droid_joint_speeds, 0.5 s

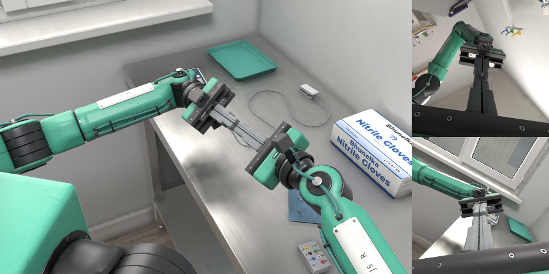R joints -22 69 20 130 -51 21 -92, 498 -298 173, 66 75 -5, 62 -51 60, 0. L joints 65 -11 -62 50 -31 82 59, 516 -275 174, -71 -68 17, 63 -51 59, 1. Torso joints 524. Camera -127 -374 696, 74 18 -65, 22 -98 -1

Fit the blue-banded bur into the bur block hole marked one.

[-0.07, -0.02, 0.09, 0.00, -0.02, 0.05, 0.00, 0.81, 0.01, 0.02, -0.02, 0.03, -0.02, -0.04, 0.04, 0.97, 0.000]
